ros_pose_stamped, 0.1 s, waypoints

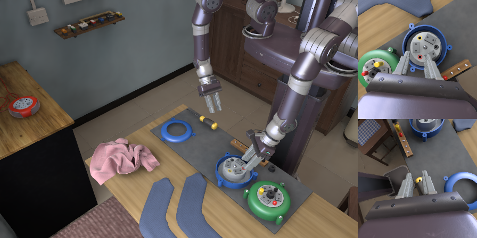R 323 -167 128, 16 59 -79, 97 -26 0, 27. L 440 112 99, 40 -24 -88, -65 -76 -9, 40. Base. Camera 1125 474 976, -50 -55 -67, -74 67 0
right_pose: {position: {x: 0.3231, y: -0.1672, z: 0.1284}, orientation: {x: -0.751, y: -0.575, z: -0.256, w: 0.199}}
right_gripper: {position: 0.0266}
left_pose: {position: {x: 0.4404, y: 0.1119, z: 0.0988}, orientation: {x: 0.907, y: -0.345, z: 0.238, w: 0.042}}
left_gripper: {position: 0.0397}
base: {forward: 0.0000, left: 0.0000, turn_left: 0.000}

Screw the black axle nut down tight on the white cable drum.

right_pose: {position: {x: 0.3233, y: -0.1669, z: 0.1284}, orientation: {x: -0.750, y: -0.576, z: -0.257, w: 0.199}}
left_pose: {position: {x: 0.4188, y: 0.1246, z: 0.0964}, orientation: {x: 0.895, y: -0.406, z: 0.181, w: 0.022}}
base: {forward: 0.0007, left: -0.0001, turn_left: 0.000}
